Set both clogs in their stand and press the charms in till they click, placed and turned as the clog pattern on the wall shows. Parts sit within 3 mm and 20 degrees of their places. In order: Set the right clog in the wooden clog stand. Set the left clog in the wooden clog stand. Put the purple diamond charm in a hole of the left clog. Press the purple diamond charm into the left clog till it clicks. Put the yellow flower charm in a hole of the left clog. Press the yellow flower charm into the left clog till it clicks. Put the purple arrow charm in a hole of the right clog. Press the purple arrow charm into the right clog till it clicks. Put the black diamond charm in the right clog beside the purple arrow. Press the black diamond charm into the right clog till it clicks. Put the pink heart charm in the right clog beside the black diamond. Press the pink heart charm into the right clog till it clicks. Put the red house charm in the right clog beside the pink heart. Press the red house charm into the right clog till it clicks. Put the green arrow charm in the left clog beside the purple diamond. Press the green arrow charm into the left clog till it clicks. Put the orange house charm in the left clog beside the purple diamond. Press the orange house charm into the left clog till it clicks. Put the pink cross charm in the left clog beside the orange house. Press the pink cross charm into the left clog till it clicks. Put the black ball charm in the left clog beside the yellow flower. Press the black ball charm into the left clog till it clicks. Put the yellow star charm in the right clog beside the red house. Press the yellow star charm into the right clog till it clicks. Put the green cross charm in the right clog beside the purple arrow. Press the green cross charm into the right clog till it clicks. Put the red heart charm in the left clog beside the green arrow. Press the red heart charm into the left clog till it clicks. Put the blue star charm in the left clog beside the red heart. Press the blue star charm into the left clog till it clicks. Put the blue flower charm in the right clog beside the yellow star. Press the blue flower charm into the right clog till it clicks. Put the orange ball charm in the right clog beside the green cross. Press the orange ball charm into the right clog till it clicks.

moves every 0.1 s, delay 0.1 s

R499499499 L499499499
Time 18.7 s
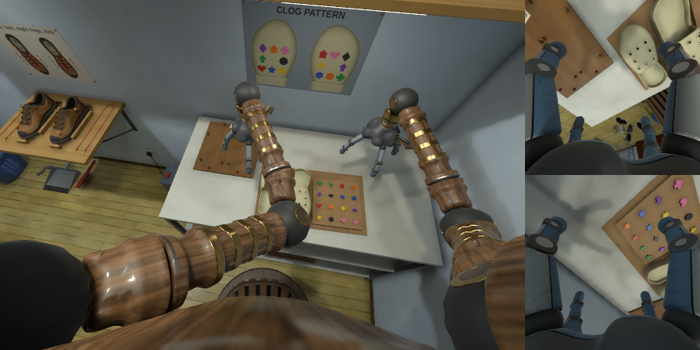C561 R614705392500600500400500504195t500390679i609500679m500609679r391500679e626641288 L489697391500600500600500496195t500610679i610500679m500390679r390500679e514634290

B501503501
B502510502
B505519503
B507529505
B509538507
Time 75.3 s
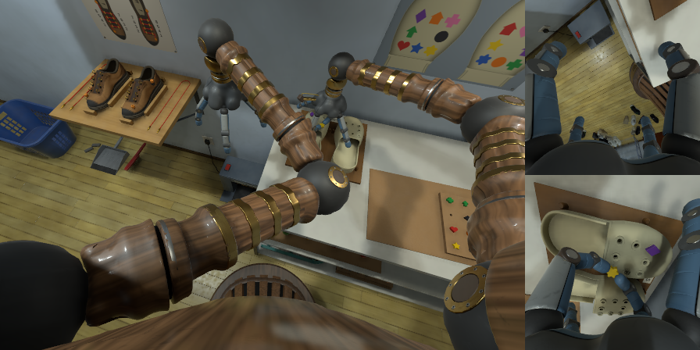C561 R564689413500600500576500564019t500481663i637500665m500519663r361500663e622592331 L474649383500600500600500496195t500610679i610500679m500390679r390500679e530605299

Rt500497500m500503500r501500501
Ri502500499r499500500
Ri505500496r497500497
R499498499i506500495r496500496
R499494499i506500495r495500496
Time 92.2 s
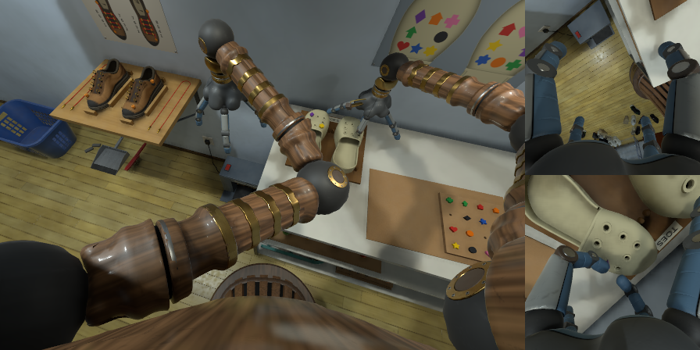C561 R605689413500600499548501588027t500477662i646500658m500524663r355500658e638586320 L474650384500600500600500496195t500610679i610500679m500390679r390500679e530605299

R516476479501503500500i494500505r506500505
R526484469500504500500t500501501i505500496m500500501r496500497
R533493464499504500500t500501500i505500496m500499500r496500496e525497469
R534499462499505500500i501500499r499500499e524498467
R534502462500505500500i502500498m500499500r497500498e523497466
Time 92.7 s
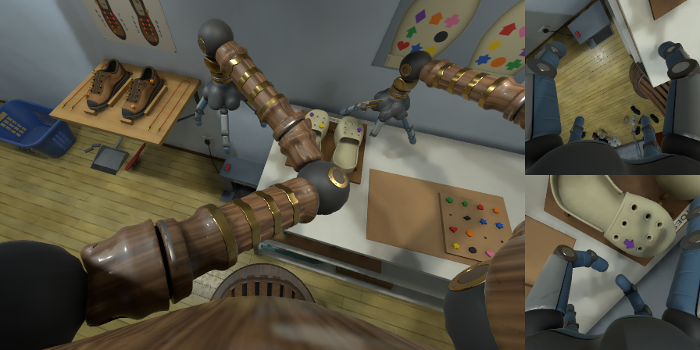C561 R616681401501600501553499585025t500477663i643500660m500521663r357500660e651580307 L474649383500600500600500496195t500610679i610500679m500390679r390500679e530605299

R534503461500505500500t500501501m500501501
R534502461499505501500
R534502461499504501500i502500499
R534503461499504500500t500501500m500501500e515499464
R534505462499505499500e513498465
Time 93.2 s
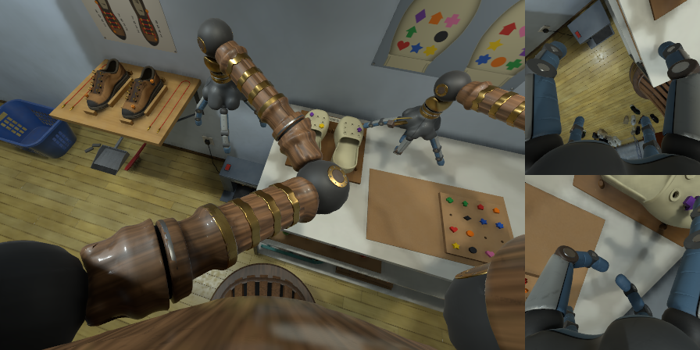C561 R635682380500600501560500580024t500478663i646500658m500521663r354500657e663579284 L474649384500600500600500496195t500610679i610500679m500390679r390500679e529605300

R534507462500505500500e511500466
R534509462500505500500
R534509462499504500500
R533510462499504500500
R534511462500505500500e505503467
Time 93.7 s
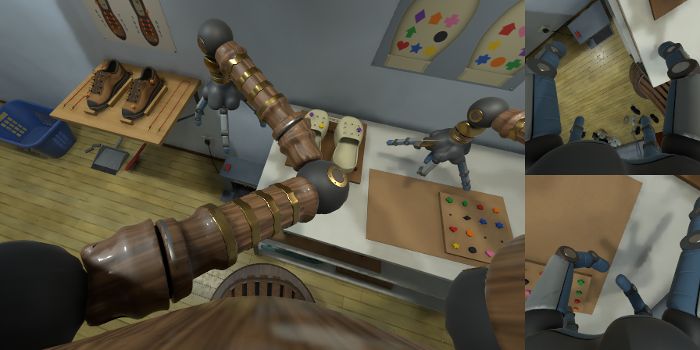C561 R654687360500600500567500574024t500478663i646500658m500522663r354500657e669578263 L474649384500600500600500496195t500610679i610500679m500390679r390500679e529605300

R534511462500505500500
R533510462500505499500
R533511462500505499500
R533511462500505500500e500503474
R533511463500505500500e499503475
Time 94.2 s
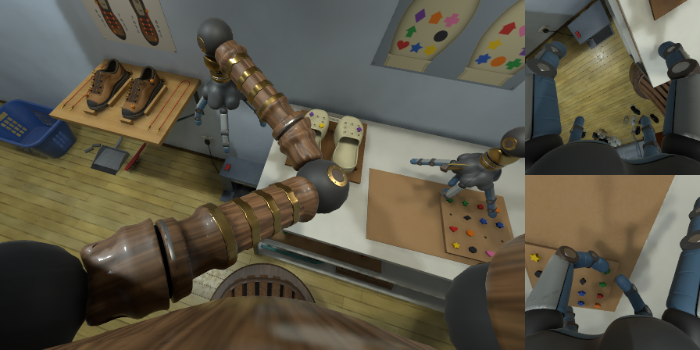C561 R673693340500600500573500568024t500478663i646500658m500522663r354500657e671580244 L474649384500600500600500496195t500610679i610500679m500390679r390500679e529605300

R533511464500504499500
R531513465500504499500
R524512471500504500500
R515512481500504500500
R507509491
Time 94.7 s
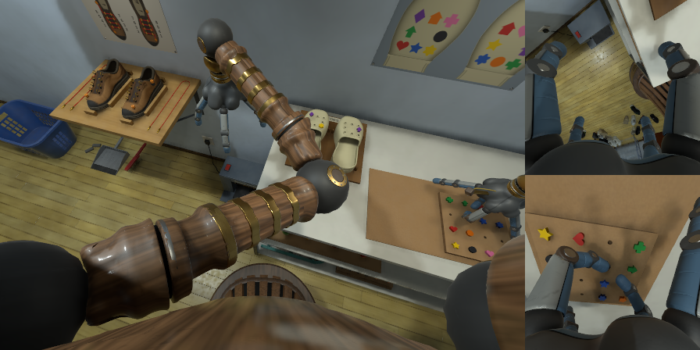C561 R690701321500600501579500562024t500478663i646500658m500522663r354500657e670583230 L473649384500600500600500496195t500610679i610500679m500390679r390500679e529605301

R502504497499501499500
hold
hold
hold
R498503499
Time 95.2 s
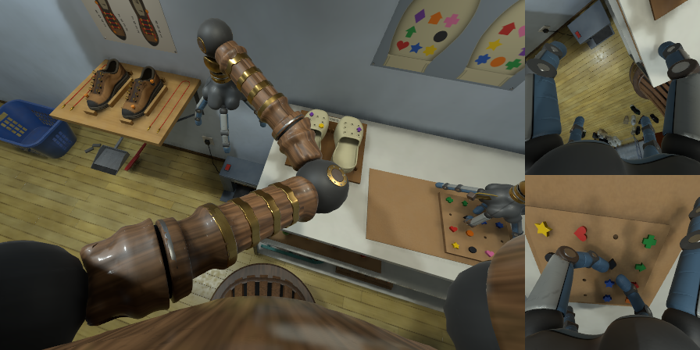C561 R692704319500600500580500560024t500478663i646500658m500522663r354500657e669584229 L473649384500600500600500496195t500610679i610500679m500390679r390500679e529605300

R498509499501501500500e499507505
R498511499e499507505
R499509499
R499506499
R499504500
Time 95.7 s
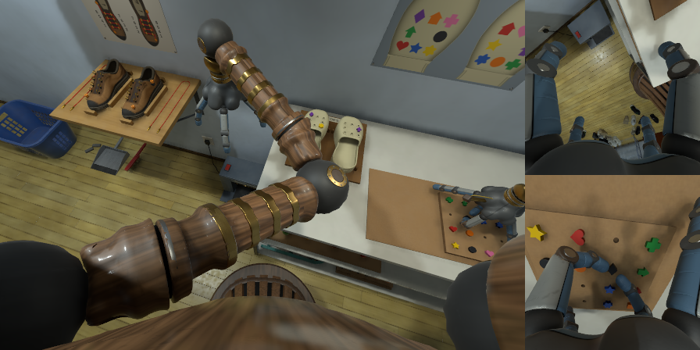C561 R692708319500600500581500559024t500478663i646500658m500522663r354500657e669587230 L473649384500600500600500496195t500610679i610500679m500390679r390500679e529605300

hold
hold
hold
R499499499t500505500m500495500
R499499498
Rt500505500m500495500
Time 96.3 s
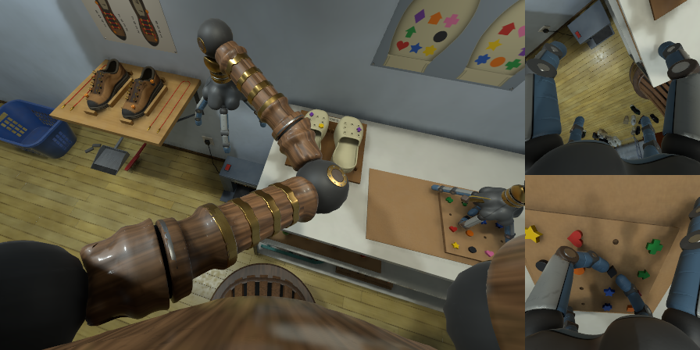C561 R692710319500600500581500559023t500479663i646500658m500521663r354500657e669588230 L473649384500600500600500496195t500610679i610500679m500390679r390500679e529605300

R499499499t500505500m500495500
Rt500505500m500495500
Rt500501499m500499499
Rt500501498i498500502m500498497r503500503
Ri497500503m500498497r505500504
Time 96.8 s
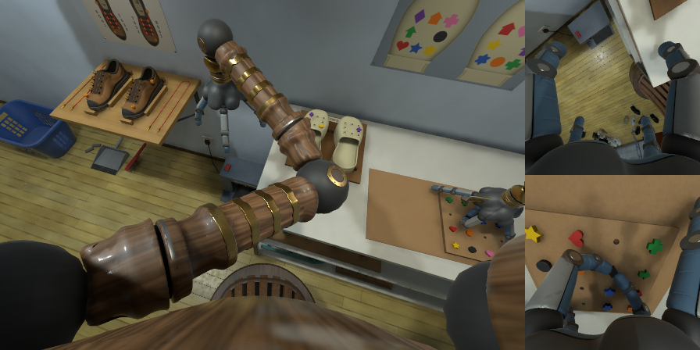C561 R692710319500600500581500559012t500485664i646500658m500516664r354500657e669588230 L474649384500600500600500496195t500610679i610500679m500390679r390500679e529605301

R499497499i496500503
R499492499t500501499i497500503m500498499
R498487499i498500502r504500503
R498485500i496500503r504500503
R494481505499498500500i498500502
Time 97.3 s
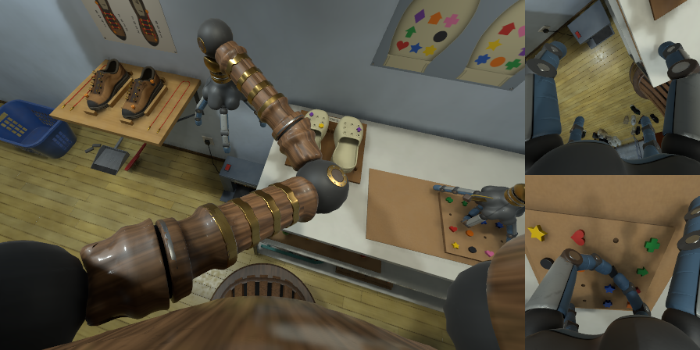C561 R691706319500600501581499559012t500485663i642500661m500516663r360500663e669586229 L473649384500600500600500496195t500610679i610500679m500390679r390500679e529605300

R485475514499494500500e504486512
R475474526500489500500e505484521
R468478534500485500500
R464483538500483500500
R463486539500483500500
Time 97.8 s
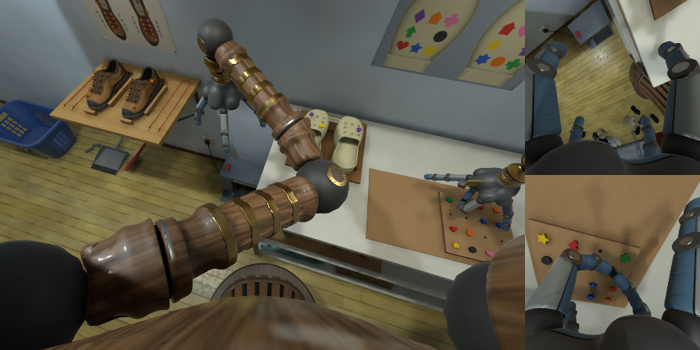C561 R680695332500600500568500573012t500485663i639500664m500516663r363500664e671579236 L473649384500600500600500496195t500610679i610500679m500390679r390500679e529605301

R463487539500483500500e500496540
R463487539500483500500e498497543
R462487539500483501500e496499543
R462488539500483501500e494500543
R462488539501483500500e493498542
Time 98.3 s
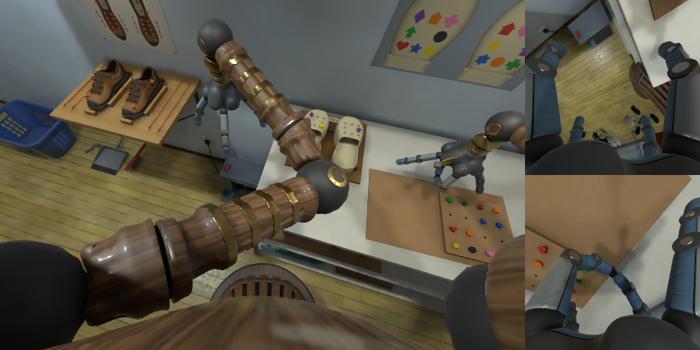C561 R660689354500600500541500591012t500485663i639500664m500516663r363500664e671577256 L474650384500600500600500496195t500610679i610500679m500390679r390500679e529605300

R462488540501483500500
R463489540500483500500
R463491540500483500500
R462493539501482500500e483502547
R461494539501483500500e481501546
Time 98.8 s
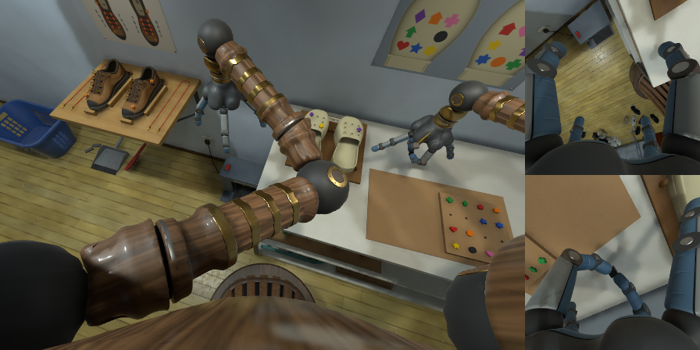C561 R640684376500600500509500600012t500485663i639500664m500516663r363500664e665576279 L474649384500600500600500496195t500610679i610500679m500390679r390500679e529605300

R462494540501483500500e478504546
R462495540501483500500e476505544
R461497540501483500500e473506544
R461498540501483500500e470507544
R463499539501483500500e468507542
